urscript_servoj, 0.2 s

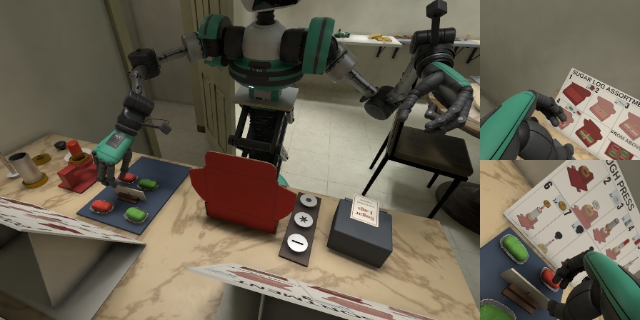R joints 84 46 -82 86 39 -63 45, 666 -254 82, 11 -26 -96, 99 3 11, 24, tips 15 28 125, 24 67 126, 7 66 125, -10 40 66, -21 39 59. L joints 14 54 33 120 55 -78 74, 517 429 312, 61 -50 -61, -64 -77 -1, 34, tips 15 -22 124, 24 -71 126, 6 -71 125, -10 -40 66, -21 -39 60. Torso joints 223. Base. Camera 994 242 512, -75 -27 -61, -34 94 0
servoj([1.4611, 0.8018, -1.4303, 1.5092, 0.6814, -1.1063, 0.7867]) # right
rq_move(192) # right
set_thumb([0.015, 0.028, 0.125]) # right
set_index([0.024, 0.067, 0.126]) # right
set_middle([0.007, 0.066, 0.125]) # right
set_ring([-0.010, 0.040, 0.066]) # right
set_little([-0.021, 0.039, 0.059]) # right
servoj([0.2481, 0.9358, 0.5731, 2.0875, 0.9566, -1.3551, 1.2994]) # left
rq_move(164) # left
set_thumb([0.015, -0.022, 0.124]) # left
set_index([0.024, -0.071, 0.126]) # left
set_middle([0.006, -0.071, 0.125]) # left
set_ring([-0.010, -0.040, 0.066]) # left
set_little([-0.021, -0.039, 0.060]) # left
set_torso([0.223])
set_base([0.000, 0.000, 0.0000])

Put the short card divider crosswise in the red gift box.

servoj([1.4519, 0.8029, -1.4316, 1.4970, 0.6720, -1.0871, 0.7867]) # right
rq_move(191) # right
set_thumb([0.015, 0.027, 0.125]) # right
set_index([0.024, 0.066, 0.126]) # right
set_ring([-0.010, 0.040, 0.065]) # right
set_little([-0.021, 0.040, 0.059]) # right
rq_move(163) # left
set_ring([-0.010, -0.040, 0.065]) # left
set_little([-0.021, -0.039, 0.059]) # left
set_base([0.000, 0.000, 0.0001])
